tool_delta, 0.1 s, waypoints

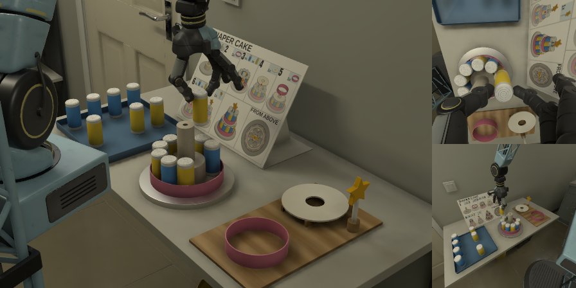R -44 610 1429, 6 100 4, 86 -7 51, 33, tips 0 -30 175, 30 99 175, 0 27 177, -30 101 173. Base. Camera 839, 0 47 88, 100 0 0

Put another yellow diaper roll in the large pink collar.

R434492494500499500485t500506499i500496501m500491497r500495503 B501500500
